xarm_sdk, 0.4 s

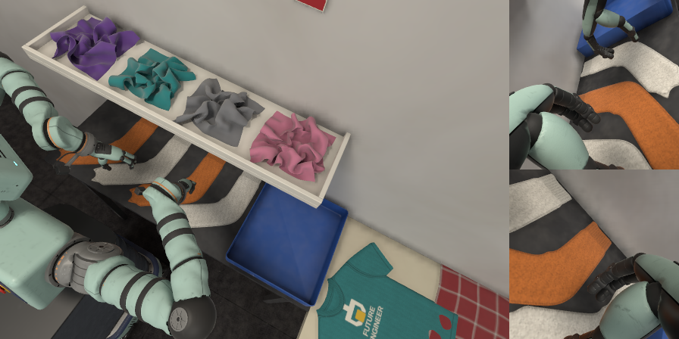R 391 -284 935, -16 1 -99, 99 -1 -16, 50, tips 13 8 105, 17 71 105, 4 71 105. L 366 -84 994, -1 0 -100, -62 79 1, 50, tips 13 -8 105, 17 -71 105, 4 -71 105. Base. Camera 172 -547 1776, 45 11 -89, 45 -88 12
right.set_servo_cartesian([390.6, -283.9, 935.2, -171.0, -0.3, 89.5])
right.set_gripper_position(524)
right.move_thumb(12.6, 8.3, 104.7)
right.move_index(17.5, 70.6, 105.4)
right.move_middle(3.6, 70.6, 105.2)
left.set_servo_cartesian([365.6, -84.0, 994.1, 179.5, -0.3, -141.9])
left.set_gripper_position(530)
left.move_thumb(12.7, -7.8, 104.6)
left.move_index(17.4, -70.6, 105.2)
left.move_middle(3.6, -70.7, 105.2)
base.move(0.0, 0.0, 0.0)

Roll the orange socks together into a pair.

right.set_servo_cartesian([399.3, -284.3, 889.7, -168.3, -0.5, 89.5])
right.set_gripper_position(525)
right.move_thumb(12.8, 8.3, 104.6)
right.move_index(17.4, 70.5, 104.9)
right.move_middle(3.5, 70.4, 105.2)
left.set_servo_cartesian([363.6, -83.9, 971.9, 179.8, 0.0, -141.9])
left.set_gripper_position(531)
left.move_thumb(12.8, -7.3, 104.6)
left.move_index(17.5, -70.4, 105.2)
left.move_middle(3.5, -70.3, 105.2)
base.move(0.0, -0.2, 0.0)
